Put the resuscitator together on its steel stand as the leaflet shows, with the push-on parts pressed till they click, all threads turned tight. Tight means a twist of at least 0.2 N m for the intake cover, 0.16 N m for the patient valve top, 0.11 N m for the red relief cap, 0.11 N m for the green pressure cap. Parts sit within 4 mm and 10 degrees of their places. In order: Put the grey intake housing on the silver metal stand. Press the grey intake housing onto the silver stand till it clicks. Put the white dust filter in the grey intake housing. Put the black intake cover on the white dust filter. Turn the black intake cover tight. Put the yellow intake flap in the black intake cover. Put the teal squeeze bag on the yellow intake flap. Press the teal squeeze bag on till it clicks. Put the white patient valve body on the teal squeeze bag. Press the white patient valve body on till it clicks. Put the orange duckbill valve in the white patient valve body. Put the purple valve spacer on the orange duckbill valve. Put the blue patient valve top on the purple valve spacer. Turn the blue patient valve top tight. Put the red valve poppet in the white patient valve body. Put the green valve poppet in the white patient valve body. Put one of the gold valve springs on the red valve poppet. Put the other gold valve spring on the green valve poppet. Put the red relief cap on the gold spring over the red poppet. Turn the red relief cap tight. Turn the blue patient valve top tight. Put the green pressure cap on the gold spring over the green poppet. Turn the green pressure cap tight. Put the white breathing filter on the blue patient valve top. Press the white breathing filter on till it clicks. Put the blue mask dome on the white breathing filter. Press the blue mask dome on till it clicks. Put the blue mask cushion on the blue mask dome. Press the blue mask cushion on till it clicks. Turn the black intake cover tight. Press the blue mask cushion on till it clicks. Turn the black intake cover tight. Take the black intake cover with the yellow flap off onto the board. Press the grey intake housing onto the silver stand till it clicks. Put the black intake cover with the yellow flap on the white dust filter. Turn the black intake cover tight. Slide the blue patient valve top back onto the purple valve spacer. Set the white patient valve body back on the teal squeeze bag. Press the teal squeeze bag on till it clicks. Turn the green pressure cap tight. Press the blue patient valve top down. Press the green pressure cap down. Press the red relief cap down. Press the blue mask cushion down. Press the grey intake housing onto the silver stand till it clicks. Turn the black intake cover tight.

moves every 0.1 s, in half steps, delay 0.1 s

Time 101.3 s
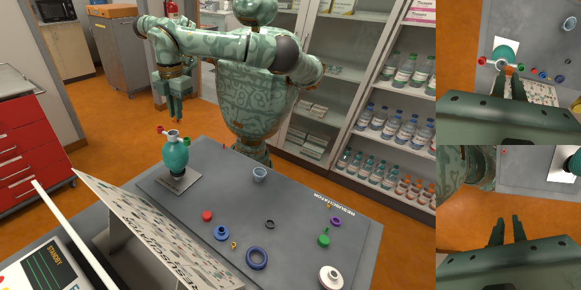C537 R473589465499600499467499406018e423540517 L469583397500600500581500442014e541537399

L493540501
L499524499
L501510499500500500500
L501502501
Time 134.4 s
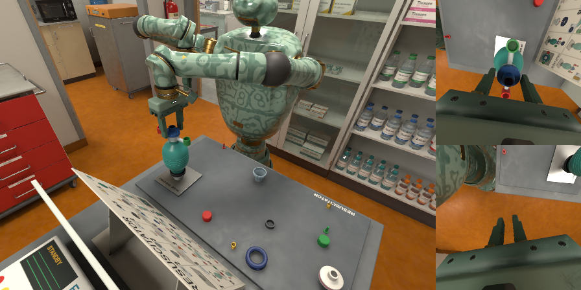C537 R473589465500600500467499406018e423540517 L468597398500600500451500413054e540542396

L501498501500392500500
L501498501500390500500e498486507
L500498500500392500500e501498501
L500498500500390500500e499504499
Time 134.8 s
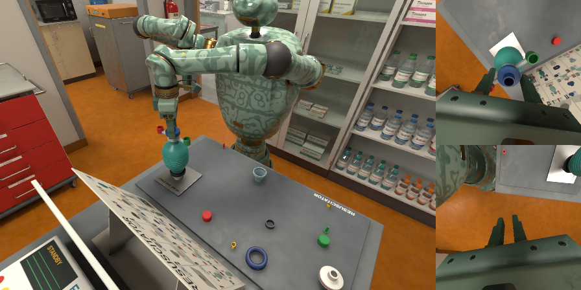C537 R473589465500600499467499406018e423540517 L468597398500600500527500404054e540539398

L501500499500388500500e499502499
L501500501500398500500
L501498501499434501500e501494501
hold
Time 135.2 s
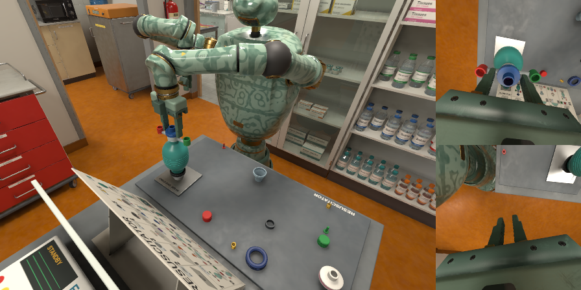C537 R473589465499600499467499406018e423540517 L468597398500600500582500442054e540538398

L500500500500496500500
hold
hold
L501498501
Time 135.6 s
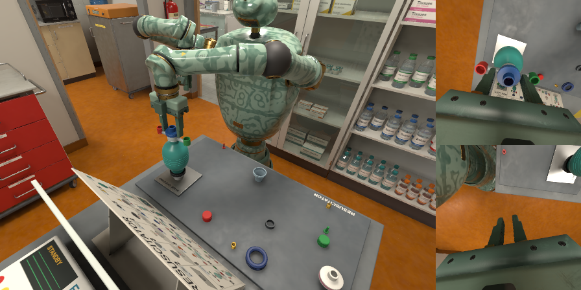C537 R473589465500600499467499406018e423540517 L468597398500600500583500444054e540539398

hold
hold
L503498500500500500497
L503498500500500500496
hold
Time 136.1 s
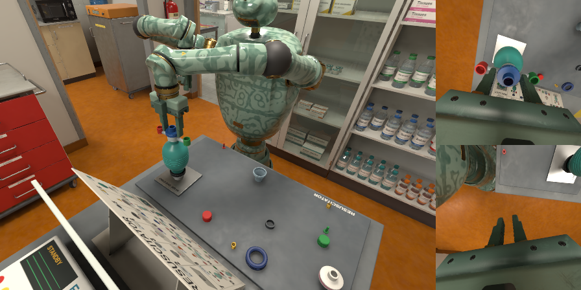C537 R473589465500600499467499406018e423540517 L468597397500600500583500444050e541539398

L500500500500500500497
hold
L501500501500500500497
L501498501
hold
